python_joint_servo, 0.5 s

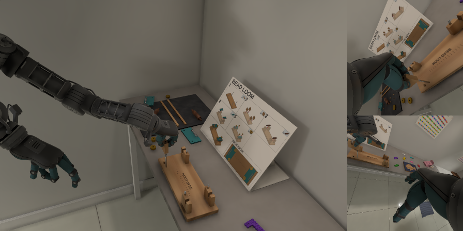R joints 45 42 -39 138 40 -110 60, 433 -155 298, 0 0 -100, 100 0 0, 96, tips 15 -12 123, 24 105 124, 6 106 125, -10 40 66. L joints 47 10 -38 71 -10 -100 46, 657 218 142, -18 32 -93, -85 -52 -1, 12, tips 15 -32 124, 24 -58 126, 6 -59 125, -10 -43 56. Torso joints 409. Base. Camera 826 -644 866, -13 82 -56, 99 16 0
right.servo_j([0.792, 0.737, -0.682, 2.410, 0.703, -1.918, 1.042])
right.gripper.move(0.096)
right.move_thumb(0.015, -0.012, 0.123)
right.move_index(0.024, 0.105, 0.124)
right.move_middle(0.006, 0.106, 0.125)
right.move_ring(-0.010, 0.040, 0.066)
left.servo_j([0.823, 0.167, -0.656, 1.235, -0.170, -1.752, 0.806])
left.gripper.move(0.012)
left.move_thumb(0.015, -0.032, 0.124)
left.move_index(0.024, -0.058, 0.126)
left.move_middle(0.006, -0.059, 0.125)
left.move_ring(-0.010, -0.043, 0.056)
torso.move(0.409)
base.move(0.000, 0.000, 0.000)

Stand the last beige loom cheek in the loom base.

right.move_index(0.023, 0.106, 0.124)
left.servo_j([0.824, 0.156, -0.660, 1.210, -0.174, -1.735, 0.814])
left.gripper.move(0.000)
left.move_thumb(0.015, -0.042, 0.121)
left.move_index(0.022, -0.053, 0.124)
left.move_middle(0.006, -0.055, 0.123)
